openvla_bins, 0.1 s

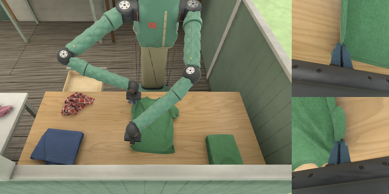R -92 45 1484, 0 57 82, -100 -4 3, 4. L -91 321 1306, -5 57 82, 100 7 1, 3. Base. Camera 2116, 1 -57 -82

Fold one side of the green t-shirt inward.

135 127 126 129 121 132 5 133 127 126 128 120 134 3 128 128 128
